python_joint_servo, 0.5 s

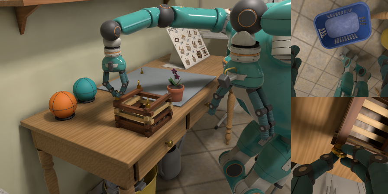R joints 124 24 -91 49 107 -85 -117, 615 16 151, 1 -1 -100, -97 23 -1, 1, tips 0 -8 146, 12 11 147, -12 8 147. L joints 119 128 -84 131 -71 91 -27, 310 424 219, 0 0 -100, 56 -83 1, 126, tips 0 75 145, 12 -74 147, -12 -74 147. Torso joints 398. Base. Camera 551 946 514, -5 -92 -39, -100 7 -5
right.servo_j([2.165, 0.420, -1.593, 0.854, 1.871, -1.485, -2.038])
right.gripper.move(0.001)
right.move_thumb(0.000, -0.008, 0.146)
right.move_index(0.012, 0.011, 0.147)
right.move_middle(-0.012, 0.008, 0.147)
left.servo_j([2.069, 2.231, -1.473, 2.283, -1.232, 1.590, -0.473])
left.gripper.move(0.126)
left.move_thumb(0.000, 0.075, 0.145)
left.move_index(0.012, -0.074, 0.147)
left.move_middle(-0.012, -0.074, 0.147)
torso.move(0.398)
base.move(0.000, 0.000, 0.000)

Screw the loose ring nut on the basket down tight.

right.servo_j([2.181, 0.415, -1.644, 0.829, 1.917, -1.471, -0.939])
right.gripper.move(0.000)
right.move_thumb(0.000, 0.004, 0.142)
right.move_index(0.012, 0.002, 0.144)
right.move_middle(-0.012, -0.001, 0.144)
left.servo_j([2.068, 2.230, -1.474, 2.283, -1.232, 1.589, -0.473])
